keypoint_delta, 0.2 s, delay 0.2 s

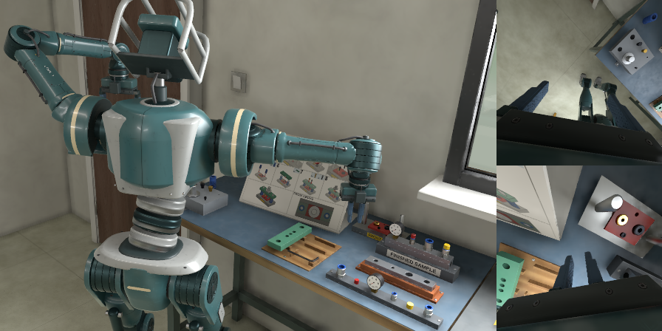R 391 720 1437, 1 100 -1, 100 -1 0, 22. L -421 437 1606, 0 100 0, 98 0 -18, 110. Base. Camera 1597, 2 36 93, 100 -5 0

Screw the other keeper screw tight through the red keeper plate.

R403496514501500482494501517 L500500500 B500500500
